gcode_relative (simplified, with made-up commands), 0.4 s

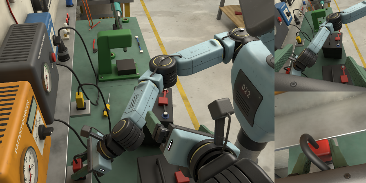R 652 90 253, 77 1 -64, 0 -100 -1, 35. L 403 204 546, 6 -91 -42, -92 11 -38, 110. Camera 533 503 920, -12 -73 -67, -99 16 0

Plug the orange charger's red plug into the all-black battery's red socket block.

T1 G91 G1 X-0.4 Y-0.2 Z18.0 A0.0 B0.0 C0.0 S0.8
